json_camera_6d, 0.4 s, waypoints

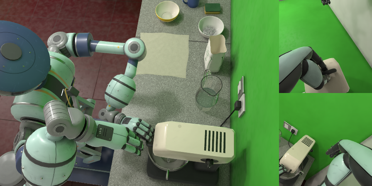R -58 134 745, 7 43 90, 99 10 -13, 96, tips 15 -12 123, 21 106 124, 4 106 125, -13 107 122. L 40 191 1100, 80 60 7, -34 35 87, 0, tips 16 -43 121, 20 -54 123, 4 -46 122, -12 -50 121. Camera 1360, -7 -43 -90
{"right": {"position": [-0.058, 0.134, 0.745], "rotation": [0.148, -0.898, 0.415, 0.987, 0.103, -0.127], "gripper": 0.096, "thumb": [0.015, -0.012, 0.123], "index": [0.021, 0.106, 0.124], "middle": [0.004, 0.106, 0.125], "ring": [-0.013, 0.107, 0.122]}, "left": {"position": [0.040, 0.191, 1.100], "rotation": [-0.501, 0.721, -0.479, -0.339, 0.346, 0.875], "gripper": 0.000, "thumb": [0.016, -0.043, 0.121], "index": [0.020, -0.054, 0.123], "middle": [0.004, -0.046, 0.122], "ring": [-0.012, -0.050, 0.121]}}

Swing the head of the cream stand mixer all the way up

{"right": {"position": [-0.060, 0.133, 0.745], "rotation": [0.148, -0.897, 0.416, 0.986, 0.103, -0.129], "gripper": 0.096, "thumb": [0.015, -0.012, 0.123], "index": [0.021, 0.106, 0.124], "middle": [0.004, 0.106, 0.125], "ring": [-0.013, 0.107, 0.122]}, "left": {"position": [0.049, 0.172, 1.058], "rotation": [-0.484, 0.712, -0.509, -0.429, 0.314, 0.847], "gripper": 0.000, "thumb": [0.021, -0.077, 0.101], "index": [0.019, -0.034, 0.113], "middle": [0.005, -0.038, 0.118], "ring": [-0.011, -0.046, 0.120]}}
